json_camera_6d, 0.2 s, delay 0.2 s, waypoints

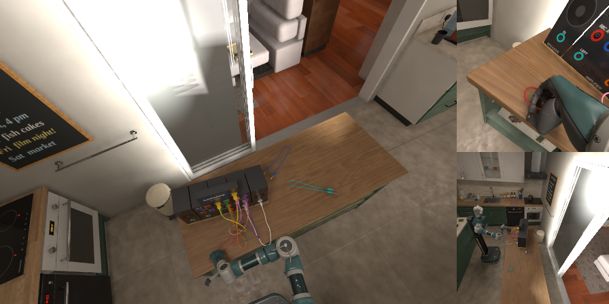R -75 650 1231, 0 60 80, -53 -68 51, 0, tips 18 38 106, 19 51 108, 6 45 63, -10 42 56, -22 41 51. Base. Camera 2213, -14 -52 -84
{"arm": {"position": [-0.075, 0.650, 1.231], "rotation": [-0.849, 0.420, -0.319, -0.528, -0.682, 0.507], "gripper": 0.000, "thumb": [0.018, 0.038, 0.106], "index": [0.019, 0.051, 0.108], "middle": [0.006, 0.045, 0.063], "ring": [-0.010, 0.042, 0.056], "little": [-0.022, 0.041, 0.051]}, "base": [0.000, 0.000, 0.000]}

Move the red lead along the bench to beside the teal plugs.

{"arm": {"position": [-0.079, 0.635, 1.206], "rotation": [-0.847, 0.424, -0.321, -0.532, -0.681, 0.503], "gripper": 0.000, "thumb": [0.018, 0.042, 0.104], "index": [0.020, 0.047, 0.106], "middle": [0.006, 0.045, 0.064], "ring": [-0.010, 0.043, 0.056], "little": [-0.021, 0.041, 0.052]}, "base": [0.000, 0.000, 0.000]}
